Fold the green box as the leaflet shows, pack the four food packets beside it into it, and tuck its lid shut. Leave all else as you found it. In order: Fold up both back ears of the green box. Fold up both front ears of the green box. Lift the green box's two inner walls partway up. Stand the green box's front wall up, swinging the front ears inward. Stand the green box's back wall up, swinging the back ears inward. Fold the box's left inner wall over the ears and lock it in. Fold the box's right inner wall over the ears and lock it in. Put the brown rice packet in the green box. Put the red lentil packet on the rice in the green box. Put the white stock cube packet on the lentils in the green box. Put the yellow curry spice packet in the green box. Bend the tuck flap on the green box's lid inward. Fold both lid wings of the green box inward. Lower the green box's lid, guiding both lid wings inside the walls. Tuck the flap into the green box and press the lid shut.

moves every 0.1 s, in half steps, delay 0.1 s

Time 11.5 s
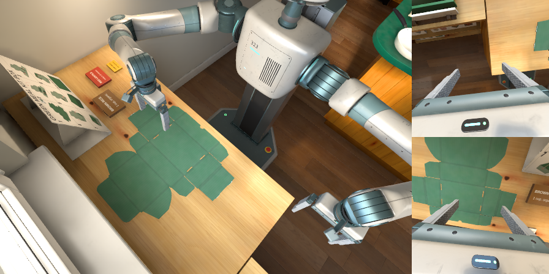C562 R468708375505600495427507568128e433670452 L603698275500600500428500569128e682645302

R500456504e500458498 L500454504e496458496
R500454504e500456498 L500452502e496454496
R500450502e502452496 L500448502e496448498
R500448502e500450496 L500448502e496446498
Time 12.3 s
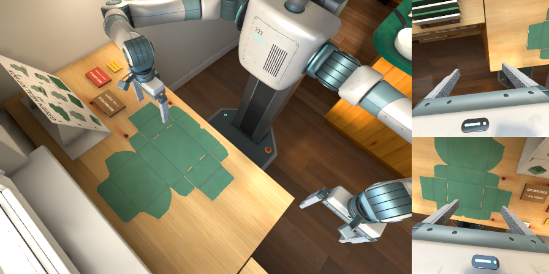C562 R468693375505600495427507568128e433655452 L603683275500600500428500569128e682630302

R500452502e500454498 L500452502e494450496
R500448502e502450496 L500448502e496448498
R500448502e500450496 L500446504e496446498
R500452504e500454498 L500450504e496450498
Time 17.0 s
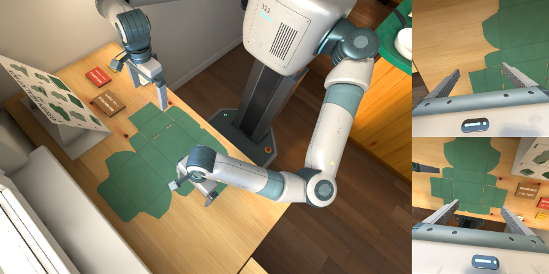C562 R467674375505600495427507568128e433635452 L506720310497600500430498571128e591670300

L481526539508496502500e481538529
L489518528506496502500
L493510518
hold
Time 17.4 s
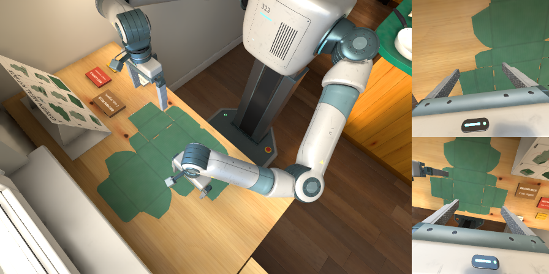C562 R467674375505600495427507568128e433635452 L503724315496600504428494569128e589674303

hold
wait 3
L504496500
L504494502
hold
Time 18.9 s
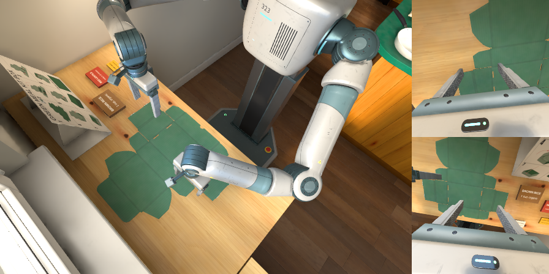C562 R462690374505600496428507569101e433638456 L503728316495600505428493569104e589676304

R462628495 L502540500
R462628495500500502485 L502540500498502500483
R462628493 L500540500
R462628493498500500489e514554504 L500540502500500502491
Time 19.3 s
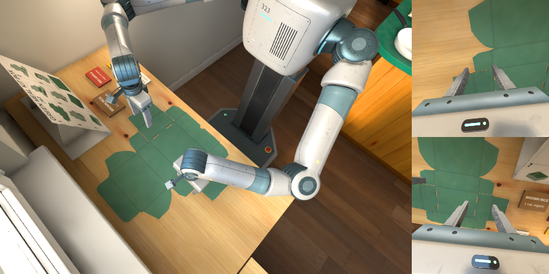C562 R456711373505600496428507569071e434649459 L503735316496600505428493569069e590679306

R462628493 L500538502
R460624493498500502500 L502532500
R464614493 L502526500
R468602495500502502500 L502522500
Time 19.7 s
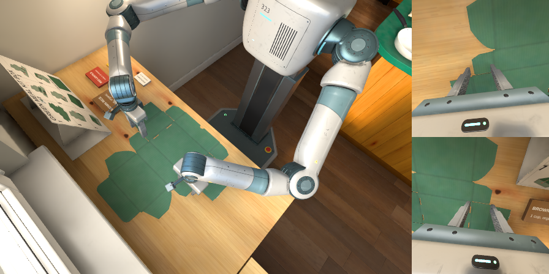C562 R449732372506600496428507569060e437658459 L502741316495600505428493569060e590682307

R480578497 L502524502
R492554498 L502526502
R498528500 L502520500
L502510500
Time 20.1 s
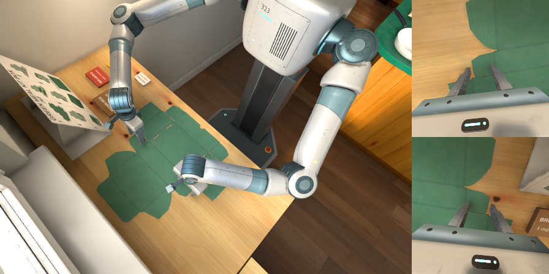C562 R446745371506600496429507570060e439664458 L502745316495600505428493569060e591684308

hold
hold
R510502492 L492504510
R518498485 L484500516
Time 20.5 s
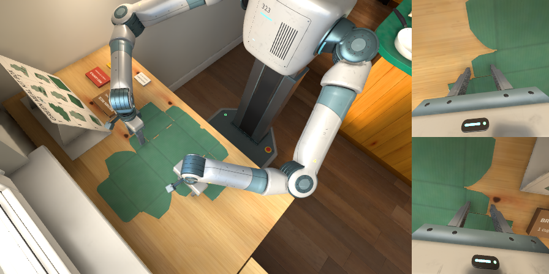C562 R446746371505600496429506570061e440665458 L502745317495600504428494569061e590684309

R521490483 L481490517
R520480485 L490482514502502502500
R529476479 L510476496
R545474465e505494464 L528476485
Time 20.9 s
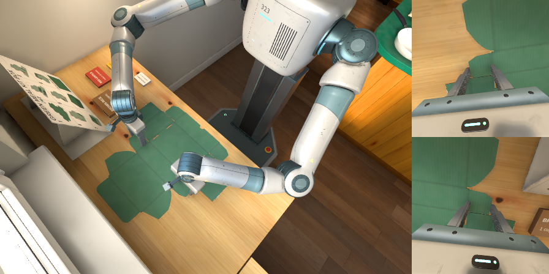C562 R447745369504600497429505570062e440665456 L500745317496600504428494569062e588684309

R557478454 L541478475
R564480446496498498500 L547482469502500502500
R566484444 L547484465
R564482446 L545484469502498502500
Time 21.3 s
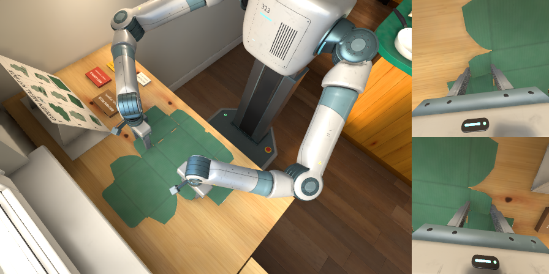C562 R456741362504600497429505570062e442664449 L508741312496600504428495569062e596682305

R555472454 L526474487
R547460461 L502460508
R545450461 L477450527
R549450457496498496500 L461450543e456482503
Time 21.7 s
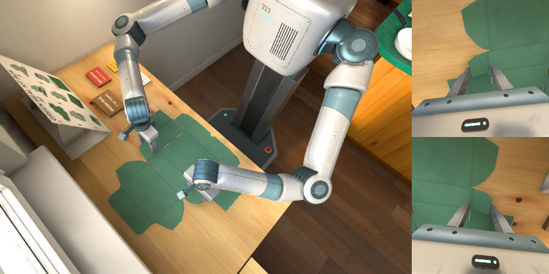C562 R461737357503600497428504570062e443664443 L512737309496600503427495569062e599681303

R560460448 L448460553
R566474440 L440474560506502504500
R570492436488500488500e521510459 L436490566512502512500
R568512438479500477500 L438510564521502521500
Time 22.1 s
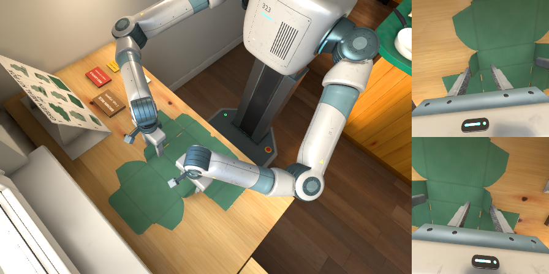C562 R470729349503600497428505569061e445661435 L504729316496600503427495569061e591677304

R549536455471500469500 L455534549529502529500
R529556475467500465482 L473558531533500533482
R512570490467500465500 L488576516535500535500
R510566490467500467472 L494584510531498533481
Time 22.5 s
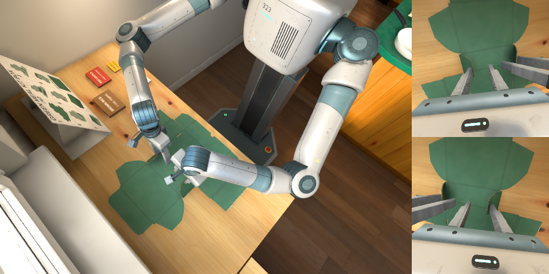C562 R477734343519597483430525567044e447666435 L497732324483597517430475567042e590681307

R510542492475500477500 L494548508521500527500
R510534498 L500532508
R506522502 L502520506
R502506502500500500500 L502504502
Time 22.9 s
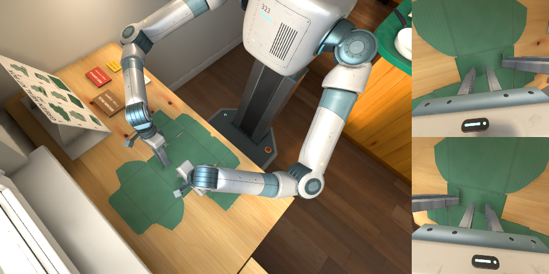C562 R479741341530591471434542563031e448675445 L495741325470591529435459563030e600690310

R502468502504500504500 L502468502498498496500
R508432510510500508500 L510432506494500492500
R521418539512500512500 L537418521488500488500
R536432573514500514500e473458517 L573432538486500488500
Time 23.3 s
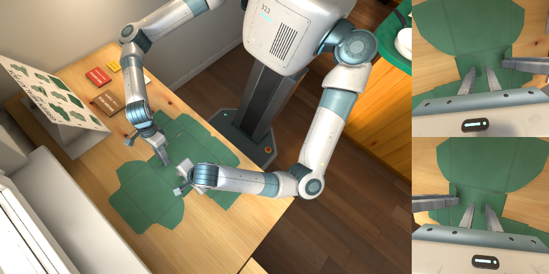C562 R479736342528592473433539564031e447674444 L496736326472592527434461564030e599689310

R545464603514500514500 L603466551486500486500
R549488617514500512503 L617488551486500486504
R542504625514500512500 L625506546488500484500
R538514629516500512511 L629516542488500484511
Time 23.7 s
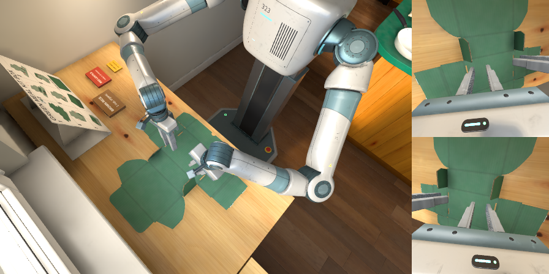C562 R486730360519596481431527567034e443669452 L514730334479596518431473567034e608688306

R534518631516500512500 L629520538488500484500
R532522631516500512512 L631524536486500484511e574504496
R530532629516500514500 L629532534486500484500e572504498
R526542623516498514504 L623542530486500486504
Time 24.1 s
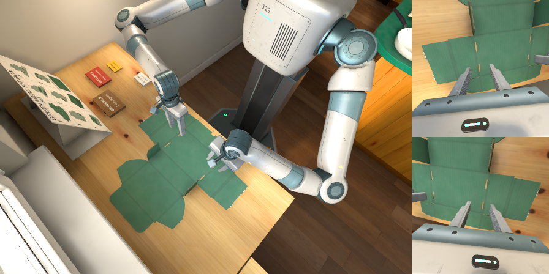C562 R491733378513598487429518568057e441669460 L532733339486598512429482568056e618689306

R521550607514498512500 L605550525488502486500
R515550586512500510500 L585550519490502488500
R510536556 L556536512
R505520530 L530520507
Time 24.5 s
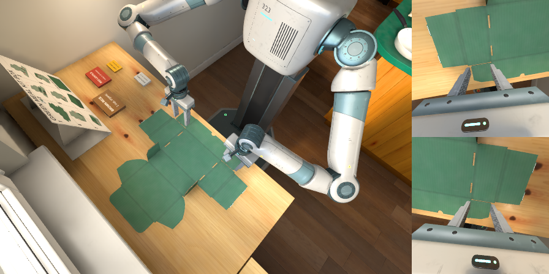C562 R494741395506600494428508569061e442672469 L549741343493600505428492569060e629690307

hold
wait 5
R502498500
hold
hold
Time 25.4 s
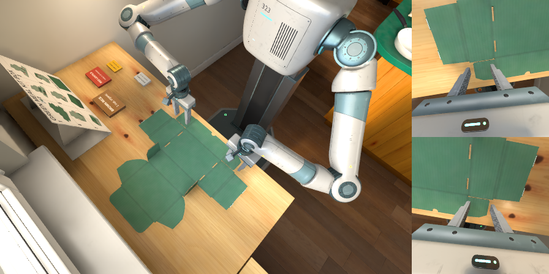C562 R494742397505600495428507569061e443674470 L551742343495600505428493569060e631691308

R506514504 L502498508
R508526506 L502502514
R510526508500498500500 L502512514
R508514504 L500522510
R510504496e500500488 L494520512
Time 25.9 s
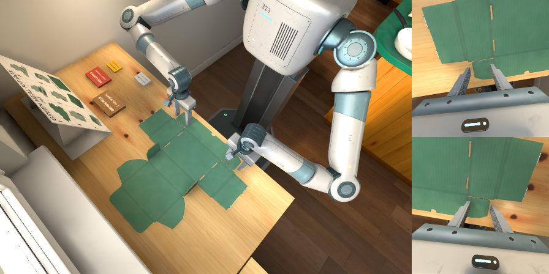C562 R495745398505600495428507569061e444675471 L551743345495600505428493569060e631692308

R516500488 L488510516
R518492487 L486494516
R514480490 L490482512
R514468490 L490468512
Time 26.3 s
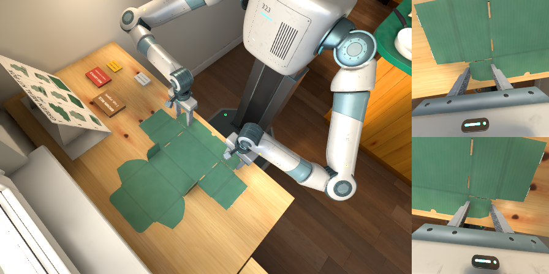C562 R496745397504600497428505569062e444675468 L550745346496600504428494569062e628693309

R516460488 L488460516e474480483
R523454483 L481454519e465466473
R529450477 L475450525e453456467
R537448467 L465448535504500504500e437450464
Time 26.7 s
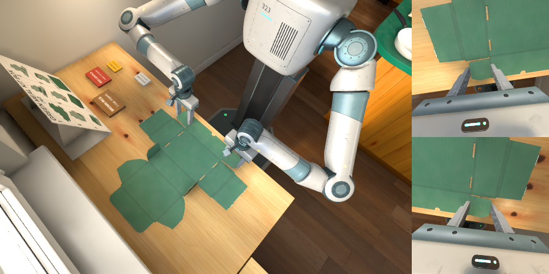C562 R497740397503600497428504569063e443674466 L549740347497600503428495569062e625691307

R547452457 L455450545e425448468
R558462448 L444460554e413456479
R566474440492500494500 L438474562506500506500e414462487
R570492436486500486500 L434492566514500514500e444484500
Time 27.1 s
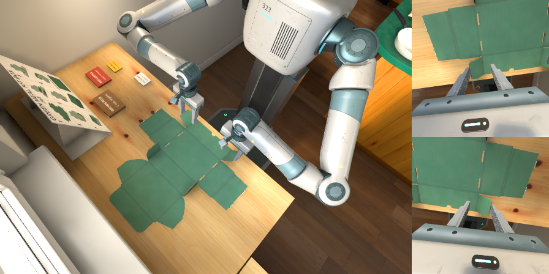C562 R502731392502600498428503569062e443672455 L544731352497600502427496569062e613682302

R568512438479498477500 L436510564521500523500
R551536453471498469500 L453536549531502531500
R531556473467500465482 L473556529535502535482
R514572488465500463500 L488572514535500535500
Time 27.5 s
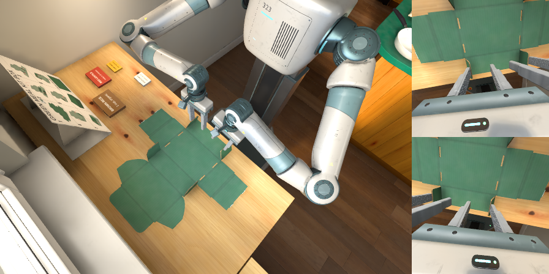C562 R513728381511599489428515568059e447675448 L533728362489599511428485568058e605680302

R512566490467500465471 L490570510533500535489
R510546494475500477500 L494546510521500527500
R506536500484500488500 L498536506
R504524500 L500524502
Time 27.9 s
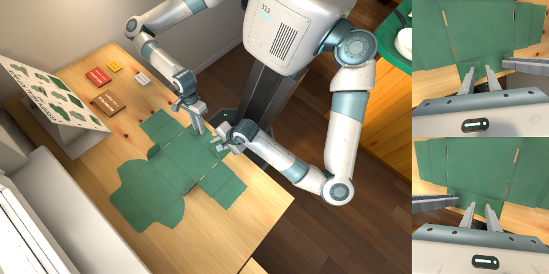C562 R515740379529592473434540563030e448683469 L531740364471592528434460563030e626688305

R500508500 L500506500
R498468498504500504500 L498468498496498496500
R490432494508500508500 L494432488492498492500
R463418477512500512500 L479420459488500490500
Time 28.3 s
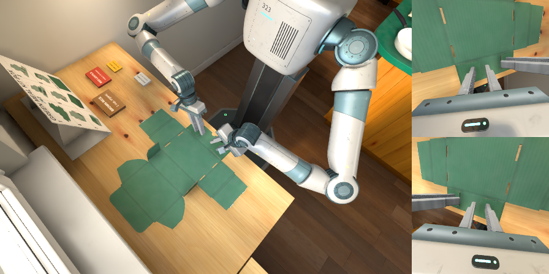C562 R515741380530591472434541563030e448683470 L531741364470591529434459563030e626688305

R429434468512500512500e470438443 L470436427488500488500
R399464473514500514500 L477466397486500486500
R380488490514500514503 L496488380486500486503e495444466
R375502520514500514500 L526502377486500486500
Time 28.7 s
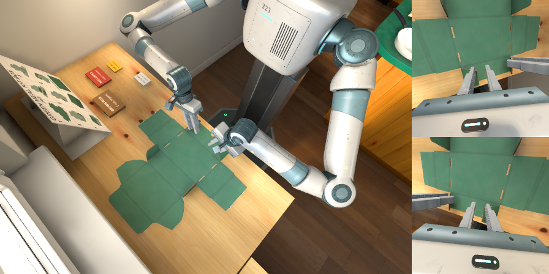C562 R506730375524595478431533565030e444674461 L527730354476594523432467565030e618680300

R377510548514500514513 L554510380486500486511
R380514565514500514500 L569514384486500486500
R382516571514500514512 L575518386486500486512
R386528571514500514500 L573528388484500486500
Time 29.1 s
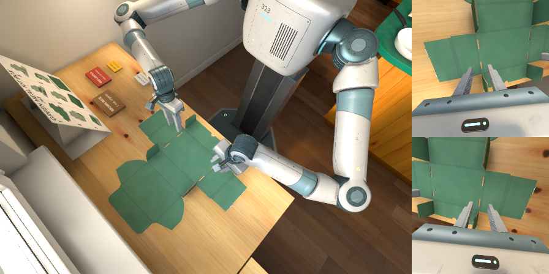C562 R485732380516598485429522567044e440667468 L533732334484597516430478567044e624673295

R392540569514500514504 L573540394484500486504
R406552563512500514500e497488544 L565550408486500488500
R424552552510500512500 L556552428488500490500
R453538535508500508500 L537538455
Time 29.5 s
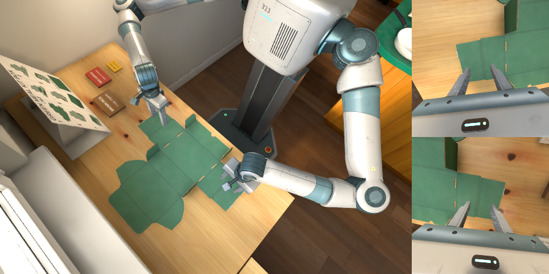C562 R467737391509599492428512568060e438664478 L545737316492599508428488569060e634669294

L521522477
L506508492498500498500
hold
hold
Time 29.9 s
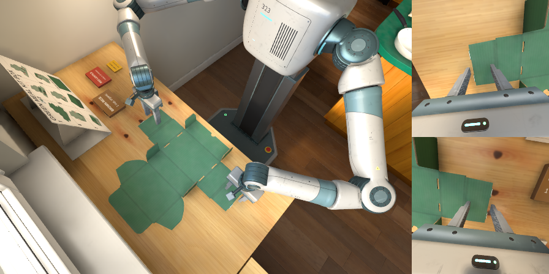C562 R461742395506600496428507569060e438663480 L550742311495600505428492569060e637669294

hold
L502498502
R500500500 L500500502
R500512498498502502500 L496510500
R500524494 L490520498
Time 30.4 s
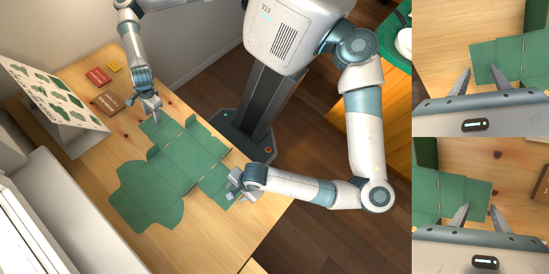C562 R461742395505600496428507569060e438664480 L549743311495600505428493569060e637669294

R506524488 L484520506
R512512484 L482510513
R514494486 L486492514
R514480490 L490478512e486492496
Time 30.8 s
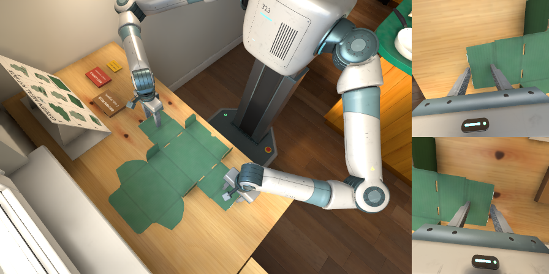C562 R462746393504600495428506569061e439666479 L547745311496600505428493569061e634671295

R514466490 L490466512e488484492
R516456486 L488456514
R523448481 L481448521
R531442473496500496500 L473442529502502504500
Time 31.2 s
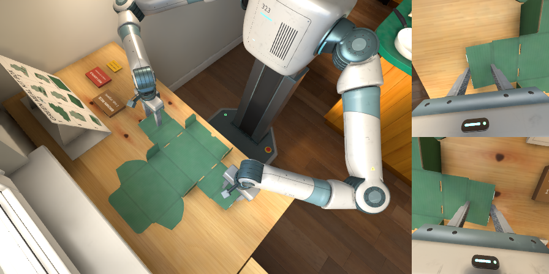C562 R462741393503600496428505570062e438664477 L546740312497600504428495569062e633669294

R543440461490500492500 L461440541508502510500
R547444457484500486500 L457444545514502516500
R521460483477500477500 L483462520521500525500
R488484516471498471500 L516486486527500529500
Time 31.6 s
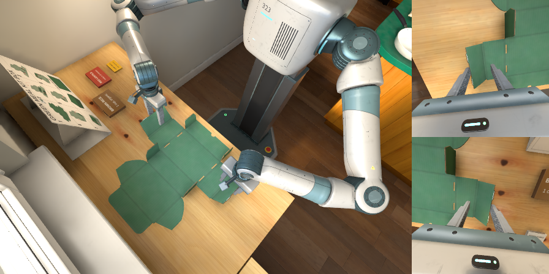C562 R467730388506600493429509570062e437662474 L542730316493600506428491569062e629666292

R465514537473500471500 L539516465527500529500
R463532539475500477500 L539532465523500525500
R469546535481500481500 L535546471517500521500
R477552525482500483500 L525552477515500518500
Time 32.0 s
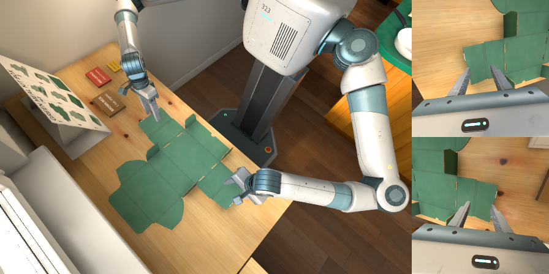C562 R463733393521596480431529567060e438661489 L546733312479596520431471566060e644665294

R496540506479500479500 L506540494519500523500
R514520486475500475500e513514530 L488520514523500525500
R527492477473500473500e509508526 L477492525527500529500
R525472477473500475500e507502522 L477472525525500527500
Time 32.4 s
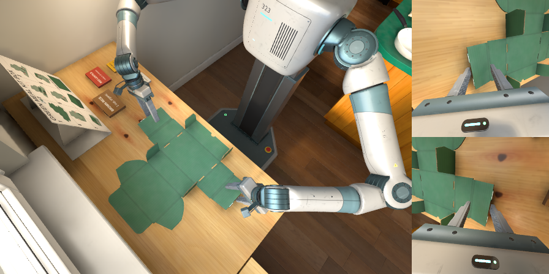C562 R462739393532589469436545562061e441663498 L547739311468589531436455562060e653667297

R516472484481500481500 L483472518517500521500
hold
L496492504
R502498500498500498460 L500496502502500500460
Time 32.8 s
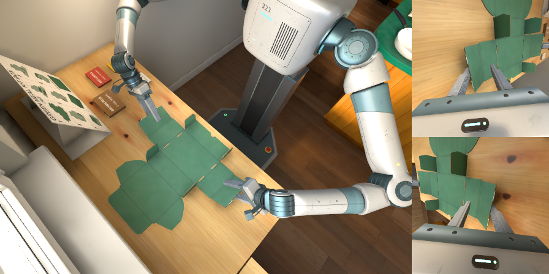C562 R465735391541582460441557557061e442663501 L544735314459582539441443557060e656668298

R502498500500500500460 L500498502500500500460
R502498502500500500460 L500498502500500500460
R504498502500500500469 L500498504500500500480
R502498502
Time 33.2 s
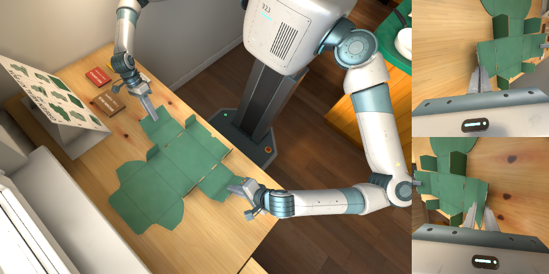C562 R465735391541582460441557557020e442663501 L544735314459582540441443557002e656668298

hold
hold
hold
R506470496512500512500 L498470506488500488500
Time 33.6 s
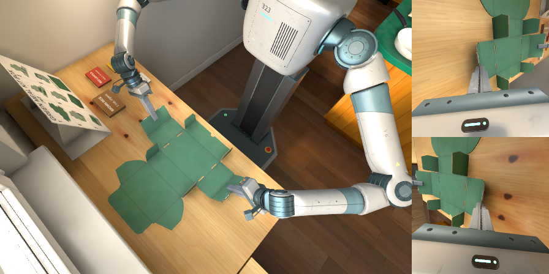C562 R465735390542581459441558556002e442663501 L544735314458582540441442557002e656668298

R514442488521500523500 L490442514479500477500
R527420477529500531500 L477420523471500469500
R537418465531500531500 L465418535469500469500
R547422453531500531500 L453424547471500469500
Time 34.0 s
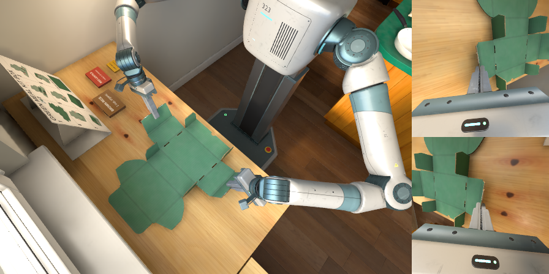C562 R467727388531590470435543563002e439660495 L542727316469590529435457563002e650665295

R556432446531500531500 L444432556469500469500
R564444440531500533500 L438444562469500469500e318480485
R566456440529500531500 L438454564469500469500
R551470455521500523500 L453470549479500477500
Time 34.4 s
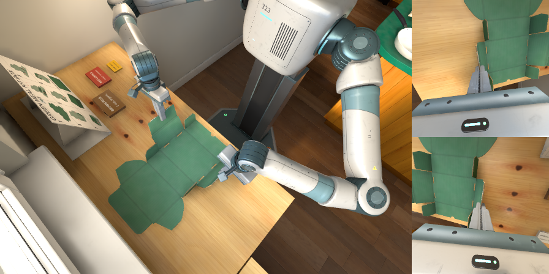C562 R476717380514598486430519568002e436657472 L533717325486598513429481568002e627663291

R527484479 L477484525490500490500
R490502516492500494500 L514504490508500508500
R461518545479500477500 L547520461521500523500
R442538562467500467500e495510686 L564538444531500533500
